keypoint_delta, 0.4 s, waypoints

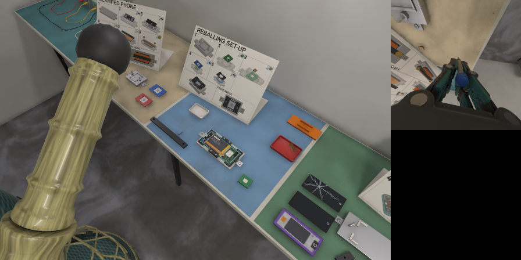R -460 766 933, -37 74 56, -84 0 -55, 8. Base. Camera 856, -1 81 58, 100 1 0

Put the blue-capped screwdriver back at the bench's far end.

R501525498497500498504500503 B500500500
